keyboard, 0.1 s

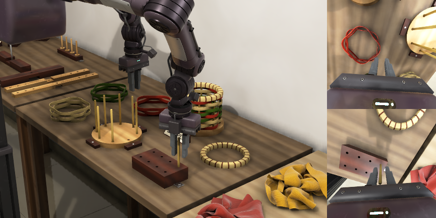R 42 731 1412, 0 100 0, 91 0 -43, 22. L -111 707 1889, 0 100 0, -68 0 -74, 18. Base. Camera 821, 0 39 92, 100 1 0

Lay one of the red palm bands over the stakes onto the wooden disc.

R> a1 f7 s1 x22 L> d4 f12 s2 e1
